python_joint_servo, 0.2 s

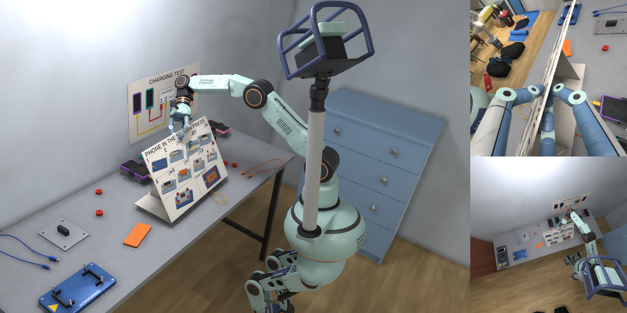R joints -7 41 55 44 100 22, 508 237 265, -43 65 -62, 79 -5 -61, 0, tips 0 -14 144, 5 -1 145, -4 0 145. Torso joints 229. Base. Camera -422 1357 1072, 43 -74 -51, -82 -56 11
arm.servo_j([-0.118, 0.716, 0.965, 0.769, 1.739, 0.377])
arm.gripper.move(0.000)
arm.move_thumb(0.000, -0.014, 0.144)
arm.move_index(0.005, -0.001, 0.145)
arm.move_middle(-0.004, 0.000, 0.145)
torso.move(0.229)
base.move(0.000, 0.000, 0.000)

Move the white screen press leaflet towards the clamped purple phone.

arm.servo_j([-0.117, 0.740, 0.955, 0.771, 1.736, 0.371])
arm.gripper.move(0.025)
arm.move_thumb(0.000, 0.005, 0.133)
arm.move_index(-0.025, -0.014, 0.119)
arm.move_middle(0.024, -0.014, 0.120)
